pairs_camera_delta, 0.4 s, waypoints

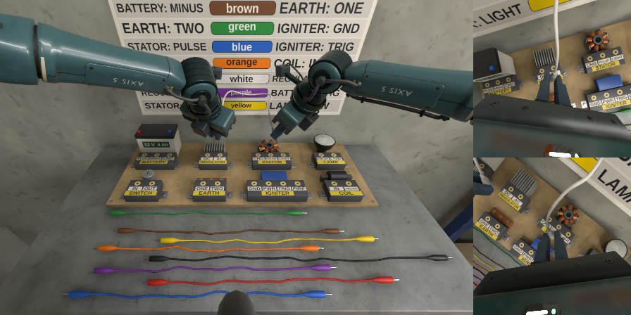R 106 -64 580, -29 43 86, 64 -58 51, 10. L -56 -62 580, 6 32 94, 89 42 -20, 10. Base. Head 0 40. Camera 468, 0 -76 -64

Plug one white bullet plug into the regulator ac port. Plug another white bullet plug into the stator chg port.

R: position x=-32 y=-1 z=+36 rotation rx=+6.4 ry=-3.8 rz=+13.0 grip=-9 | L: position x=+6 y=+0 z=+34 rotation rx=+9.2 ry=+0.0 rz=-14.2 grip=-10 | base forward=+0 left=+0 turn_left=+0.0
